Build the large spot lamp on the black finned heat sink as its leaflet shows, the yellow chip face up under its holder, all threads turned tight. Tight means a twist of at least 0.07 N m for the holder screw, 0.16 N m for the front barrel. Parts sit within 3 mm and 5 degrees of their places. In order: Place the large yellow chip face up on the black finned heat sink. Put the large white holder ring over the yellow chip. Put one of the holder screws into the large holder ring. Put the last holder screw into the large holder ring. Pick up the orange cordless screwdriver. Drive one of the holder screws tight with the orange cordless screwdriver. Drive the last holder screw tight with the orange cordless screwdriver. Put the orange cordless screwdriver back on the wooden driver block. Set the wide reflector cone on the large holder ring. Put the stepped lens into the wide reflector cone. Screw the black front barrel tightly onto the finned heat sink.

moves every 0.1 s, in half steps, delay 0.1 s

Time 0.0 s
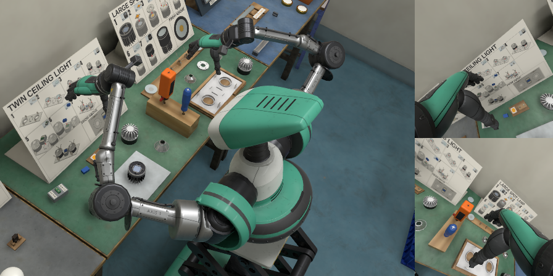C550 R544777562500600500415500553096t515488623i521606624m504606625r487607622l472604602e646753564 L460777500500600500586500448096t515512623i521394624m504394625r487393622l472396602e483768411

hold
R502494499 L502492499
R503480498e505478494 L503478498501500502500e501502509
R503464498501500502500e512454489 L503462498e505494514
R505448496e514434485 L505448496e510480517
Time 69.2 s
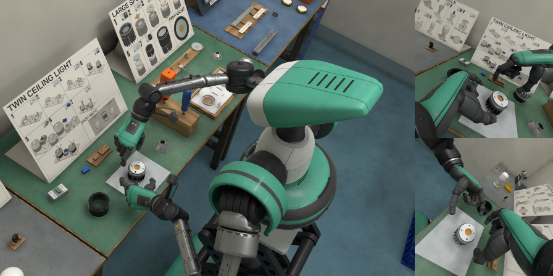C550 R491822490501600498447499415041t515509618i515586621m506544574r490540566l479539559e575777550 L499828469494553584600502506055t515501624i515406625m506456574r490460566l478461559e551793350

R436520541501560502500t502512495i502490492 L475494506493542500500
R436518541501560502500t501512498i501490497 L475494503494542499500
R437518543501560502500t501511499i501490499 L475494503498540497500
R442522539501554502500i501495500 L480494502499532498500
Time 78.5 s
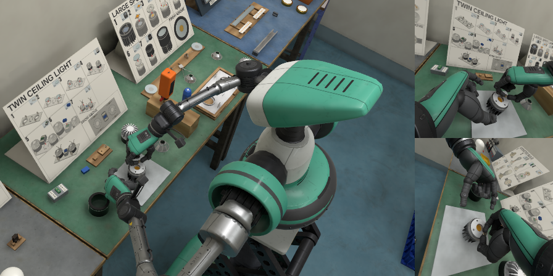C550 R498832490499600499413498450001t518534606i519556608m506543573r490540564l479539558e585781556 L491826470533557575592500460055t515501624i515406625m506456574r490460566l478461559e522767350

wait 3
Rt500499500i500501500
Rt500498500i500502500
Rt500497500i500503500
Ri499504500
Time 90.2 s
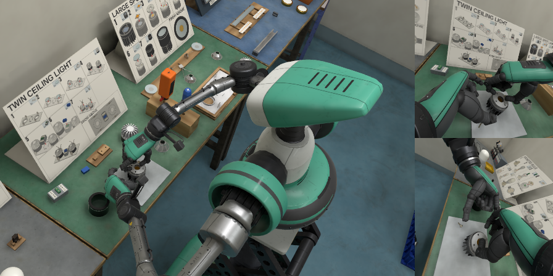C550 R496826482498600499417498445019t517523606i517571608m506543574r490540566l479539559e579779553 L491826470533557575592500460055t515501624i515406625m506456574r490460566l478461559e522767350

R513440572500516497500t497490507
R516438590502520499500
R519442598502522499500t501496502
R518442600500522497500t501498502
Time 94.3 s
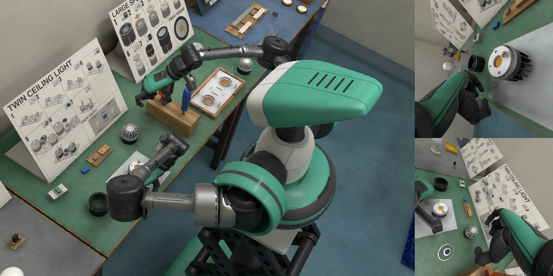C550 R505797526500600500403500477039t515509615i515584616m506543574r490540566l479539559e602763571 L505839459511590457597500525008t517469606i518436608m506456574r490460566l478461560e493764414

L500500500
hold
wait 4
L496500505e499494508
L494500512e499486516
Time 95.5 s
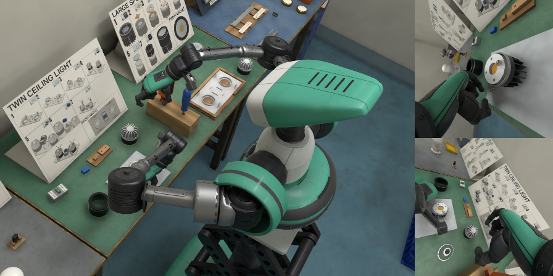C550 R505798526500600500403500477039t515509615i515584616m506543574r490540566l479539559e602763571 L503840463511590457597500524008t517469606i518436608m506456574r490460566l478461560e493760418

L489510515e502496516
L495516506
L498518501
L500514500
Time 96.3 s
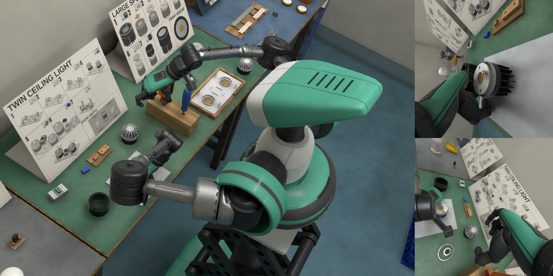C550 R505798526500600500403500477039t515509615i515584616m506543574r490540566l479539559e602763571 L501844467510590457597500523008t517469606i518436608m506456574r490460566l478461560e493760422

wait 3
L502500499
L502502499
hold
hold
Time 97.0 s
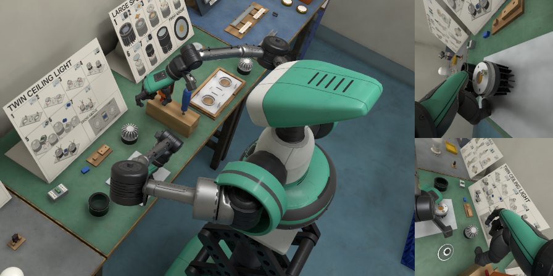C550 R505798526500600500403500477039t515509615i515584616m506543574r490540566l479539559e602763571 L501844466510590457597500523008t517469606i518436607m506456574r490460566l478461560e494760422

hold
L500502500
L500504500
Li500500501
hold
Lt501501500
hold
hold
Li499500501
L500502500
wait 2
Lt500495500i501505501
hold
Li501505500
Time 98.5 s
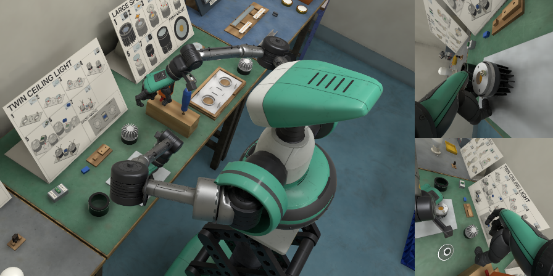C550 R505798526500600500403500477039t515509615i515584616m506543574r490540566l479539559e602763571 L501844467510590457597500523007t518469606i518437608m506456574r490460566l478461560e494761422

Li500505500
Li500505500
Lt499498500
Lt500497500
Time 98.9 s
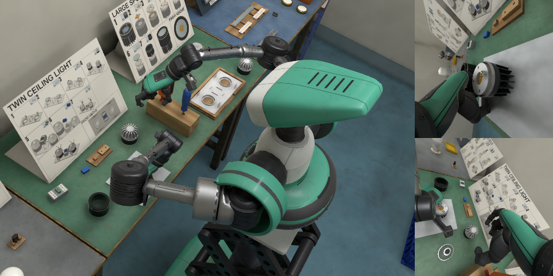C550 R505798526500600500403500477039t515509615i515584616m506543574r490540566l479539559e602763571 L501844467510590457597500523000t518465606i519444607m506457574r490460566l478461560e494761422

L502502499t500500499i500501499m500500499r500500499l500500499
Lm500500498r500499498l500499498
L502502499m500500497
Lt500499500i500502500r500500498l501499498
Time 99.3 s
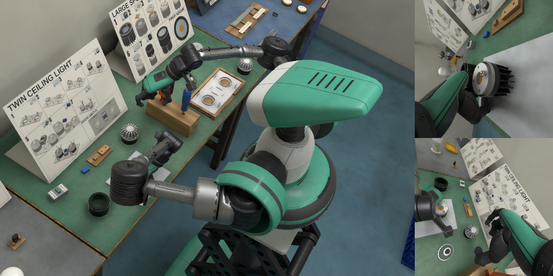C550 R505798526500600500403500477039t515509615i515584616m506543574r490540566l479539559e602763571 L501845467510590457597500523000t518465606i519444607m506457573r490460565l478461559e494761422

Lr500500498
Lm500500499
hold
L502498499
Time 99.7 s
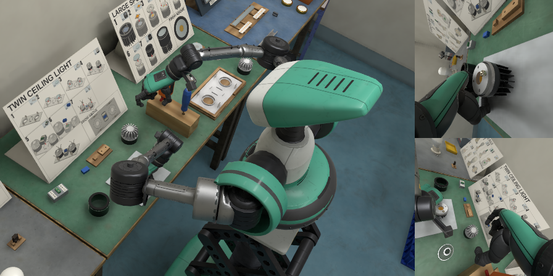C550 R505798526500600500403500477039t515509615i515584616m506543574r490540566l479539559e602763571 L501844467510590457597500523000t518465606i519445607m506456571r490459563l479460557e494761422

L502496499
L502492499
L504488495
L510486490e498482497
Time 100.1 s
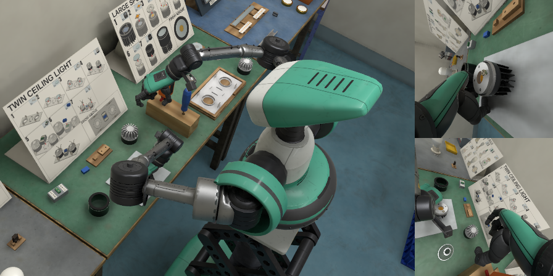C550 R505798526500600500403500477039t515509615i515584616m506543574r490540566l479539559e602763571 L501844466510590457597500523000t518465606i519445608m506456570r490459563l479460557e493760422

L512484486e497474500
L514482485e497474500
L514486485e498482497
L512488489
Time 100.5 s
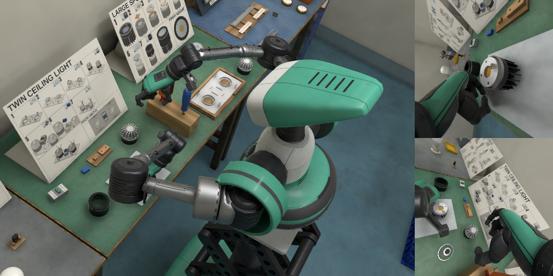C550 R505798526500600500403500477039t515509615i515584616m506543574r490540566l479539559e602763571 L503841464510590458597500523000t518465606i519445608m506456570r490459563l479460557e493756422

hold
L503496498
hold
hold
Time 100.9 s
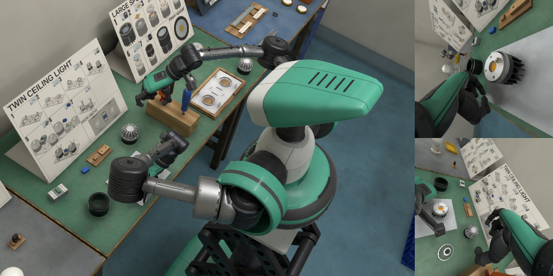C550 R505798526500600500403500477039t515509615i515584616m506543574r490540566l479539559e602763571 L505839462510590457597500523000t518465606i519445608m506456570r490459563l479460557e493755421

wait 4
L500498500504502499500
L500494500510502500500
L499486498518502502500
L499482496526502501500
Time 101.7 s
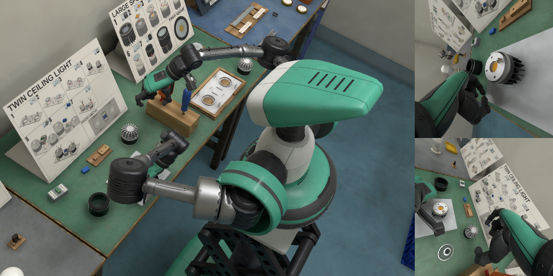C550 R505798526500600500403500477039t515509615i515584616m506543574r490540566l479539559e602763571 L505839463510591460598499522000t518465606i519445608m506456570r490459563l479460557e492754419

L498478494533502501500
L496476495537504500500
L496476498540504501500i500501500
L496478498543504501500
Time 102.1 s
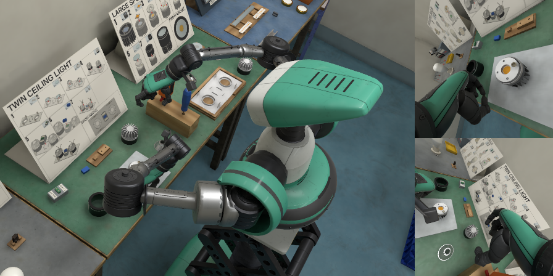C550 R505798526500600500403500477039t515509615i515584616m506543574r490540566l479539559e602763571 L504835463509598480598495519000t518465606i519446607m506456570r490459563l479460557e491751407

L496480501541504502500e510488421
R502496499 L495482504541506502500t500498499
R502484496495504504500 L493484510541506502500
R503468490489512508500 L493488510541504502500
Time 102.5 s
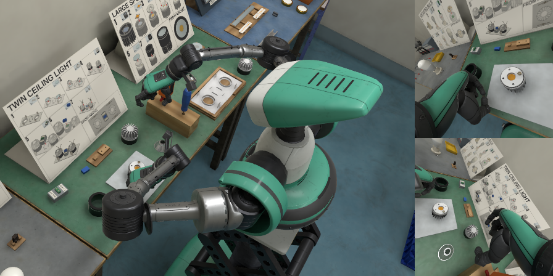C550 R505798526500600500403500477039t515509615i515584616m506543574r490540566l479539559e602763571 L503831464508599509599491514000t518465606i519446608m506457570r490459563l479460557e493749391

R508448480481522514500 L493490510542504504500i500502499
R512432469471528518500 L493490510542504504500
R516434454465534520500 L491488511541504505500e534524431
R517452441460536519500 L491490511542504507500
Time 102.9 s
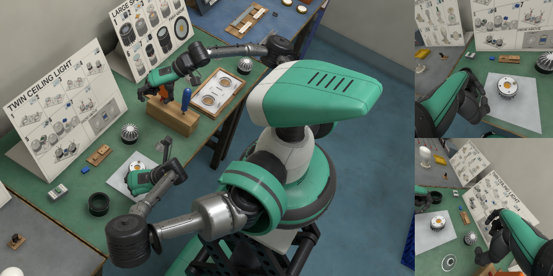C550 R506788522490599488401489491039t515509615i515584616m506543574r490540566l479539559e606763572 L501828468507593537599490508000t517465606i519446608m506457570r490459563l479460557e498751376

R516490434456536517500 L489492513542504507500
R514530438455536516500 L489492513542502507500e535526453
R512566455451534513500 L489494513542502507500
R509590471449532512500 L489496513542502507500
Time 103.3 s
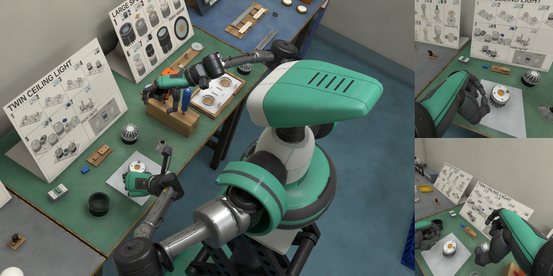C550 R508784508471589465405477521039t515509615i515584616m506543574r490540566l479539559e611768571 L500826471505578562600492502000t517465606i519446608m506457570r490459563l479460557e505756365

R509606481448532510500 L489500513542504507500
R507608485449530507500e554576466 L492502513539502506500e517528486
R505588489457522506500e544560468 L495504511531502505500e518536487
R503566490468514503500 L496506505520500503500e522538486
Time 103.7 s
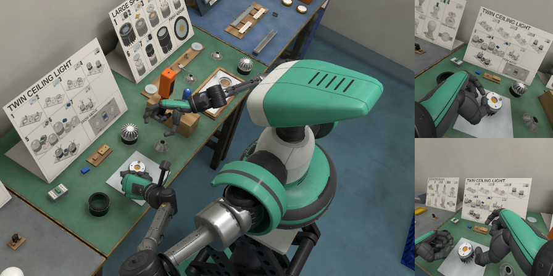C550 R509804503455570445414483549039t515509615i515584616m506543574r490540566l479539559e622783566 L498825475503558581600497498000t517465606i519446608m506457570r490459563l479460557e509761360

R501554494475512503500 L496504505515502504500e527540486
R501552494477512502500 L495504504514500502500e533544484
R499560491476510500500 L499506506512500503500e537548483
R495568486474510502500 L498506504511500502500e540546484
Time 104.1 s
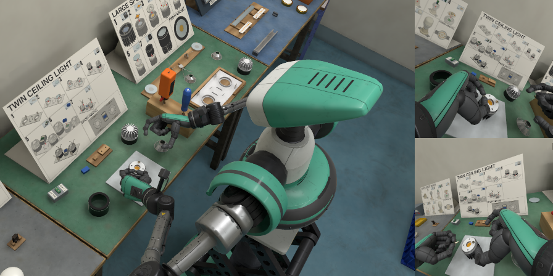C550 R509816501448556436420492559039t515509615i515584616m506543574r490540566l479539559e628792560 L497825477503547588600499497000t517465606i519446608m506457570r490459563l479460557e514769357

R494562485480508502500 L497504500508500501500
R495546486490504500500 Le515516494
R494522492497502500500
hold
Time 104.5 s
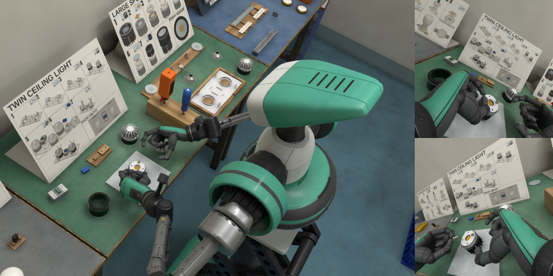C550 R508827498444547432422500563039t515509615i515584616m506543574r490540566l479539559e630801552 L497826477503542591600500497000t517465606i519446608m506457570r490459563l479460557e520775355

hold
hold
hold
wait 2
L500500500498498494500
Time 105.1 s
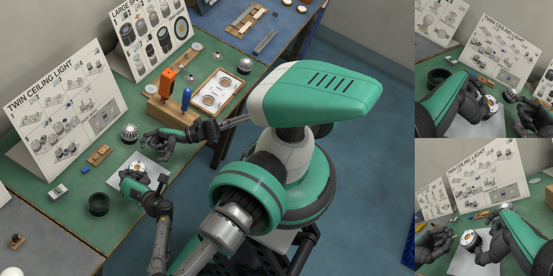C550 R508829497444547432423500564039t515509615i515584616m506543574r490540566l479539559e630802552 L497826477502542591600500497000t517465606i519446608m506457570r490459563l479460557e520776355

L500500500493496487500
L500500500488494477500
L502500499484492467500
L502498499478490456500
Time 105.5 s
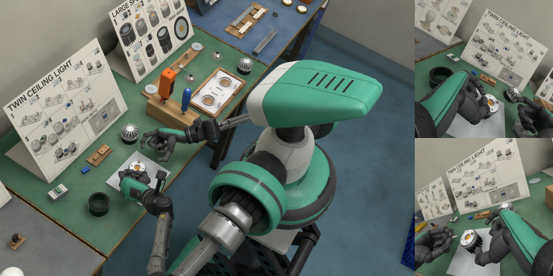C550 R508828497444547432423500564039t515509615i515584616m506543574r490540566l479539559e630802552 L497827477504546589600491500000t517465606i519446608m506457570r490459563l479460557e519774355

L500500497474486450500
L503500498471484447500
L504502499470482448500
L504502499472484454500
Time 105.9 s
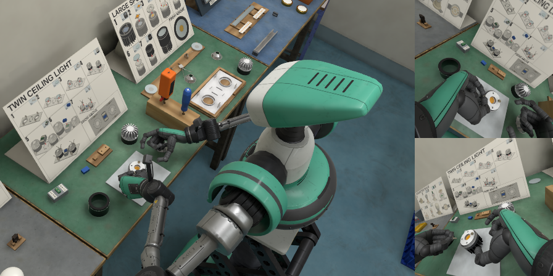C550 R508828497444547432423500564039t515509615i515584616m506543574r490540566l479539559e630802552 L497827476513557581591461514000t517465606i519446608m506457570r490459563l479460557e515772358

L503502500475488462500e473506534
L502500499483490473500
L500500500487492482500
hold
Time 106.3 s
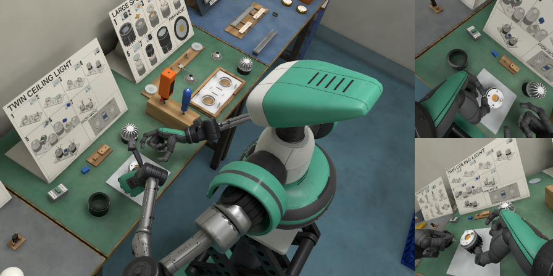C550 R508828497444547432423500564039t515509615i515584616m506543574r490540566l479539559e630802551 L498827476522566572575442530000t517465606i519446607m506457570r490459563l479460557e510773364

hold
hold
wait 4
L501498502
L500498507
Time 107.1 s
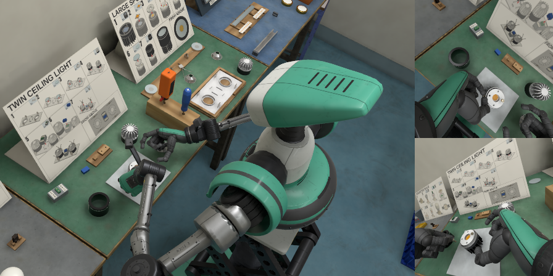C550 R508828497444547432423500564039t515509615i515584616m506543574r490540566l479539559e630802551 L498828476523567570573440533000t517465606i519446607m506457570r490459563l479460557e509774365

L498500511
L498500514
L499500516
L499500516
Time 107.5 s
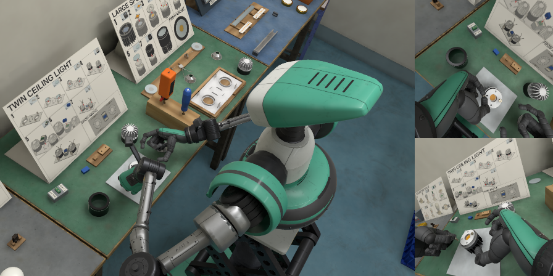C550 R508828497444547432423500564039t515509615i515584616m506543574r490540566l479539559e630802551 L498828478523567570573440533000t517465606i519446607m506457570r490459563l479460557e509775367

L498502511
hold
hold
L500500500
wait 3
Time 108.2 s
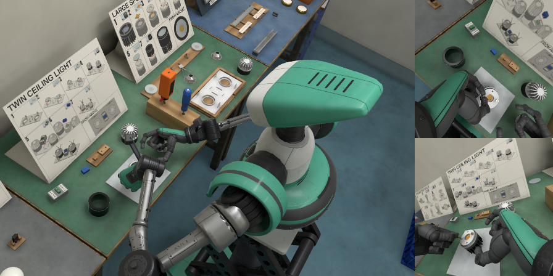C550 R508828497444547432423500564039t515509615i515584616m506543574r490540566l479539559e630802551 L498828480523567570573440533000t517465606i519446607m506457570r490459563l479460557e508777369

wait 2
R502500496502504499500
R504500492502512496500
R508498487504520495500
R510498483505528494500
R512498479505536494500e508548433
